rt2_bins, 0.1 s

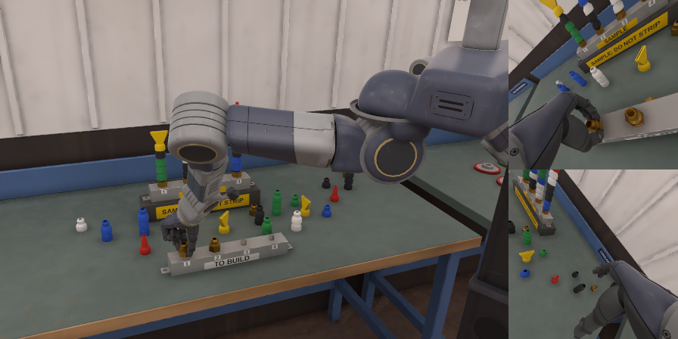R 407 -417 1107, 0 0 -100, 100 0 0, 96, tips 15 -12 123, 24 105 124, 6 106 125, -10 40 66, -21 39 60. L 554 254 909, 1 0 -100, -98 18 -1, 20, tips 17 -29 124, 24 -62 125, 6 -65 125, -10 -41 57, -21 -41 52. Base. Camera -221 866 1555, 61 -68 -40, -74 -67 2

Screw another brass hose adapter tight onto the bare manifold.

0 128 128 128 128 128 128 0 128 128 128 128 128 128 128 128 128 128 128 128 128 128 128 128 128 128 128 128 117 242 128 128 128 128 128 128 128 128 128 128 128 128 128 128 128 128 128 128
